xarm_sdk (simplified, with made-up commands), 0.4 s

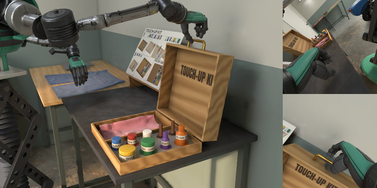R 465 -704 380, 49 7 -87, 85 -28 45, 26, tips 15 26 124, 23 68 126, 6 67 125, -10 40 66, -22 39 60. L 328 -102 134, -6 -13 -99, 39 91 -15, 27, tips 15 -26 124, 21 -68 125, 4 -67 125, -13 -68 121, -28 -70 109. Base. Camera -455 -1258 509, 70 64 -31, 66 -75 -3
right.set_servo_cartesian([465.5, -704.1, 380.3, 152.5, -11.1, 77.6])
right.set_gripper_position(231)
right.move_thumb(14.8, 26.4, 124.1)
right.move_index(23.4, 67.7, 125.7)
right.move_middle(6.4, 67.3, 125.3)
right.move_ring(-9.7, 40.0, 66.3)
right.move_little(-21.5, 38.9, 60.1)
left.set_servo_cartesian([328.1, -101.7, 134.5, -171.6, 0.1, 156.9])
left.set_gripper_position(235)
left.move_thumb(15.2, -25.9, 124.5)
left.move_index(20.7, -67.6, 125.3)
left.move_middle(4.2, -67.4, 124.9)
left.move_ring(-12.5, -68.3, 121.3)
left.move_little(-27.6, -70.3, 108.9)
base.move(0.0, 0.0, 0.0)

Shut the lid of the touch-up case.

right.set_servo_cartesian([471.2, -703.7, 371.0, 152.5, -11.1, 77.6])
right.set_gripper_position(228)
right.move_thumb(14.7, 26.1, 124.2)
right.move_index(23.3, 67.6, 125.7)
right.move_middle(6.3, 66.8, 124.5)
right.move_ring(-9.8, 40.0, 66.4)
right.move_little(-21.4, 38.9, 60.1)
left.move_thumb(15.9, -25.6, 124.4)
left.move_index(20.8, -67.5, 125.3)
left.move_middle(4.2, -67.5, 124.8)
left.move_ring(-12.5, -68.8, 121.2)
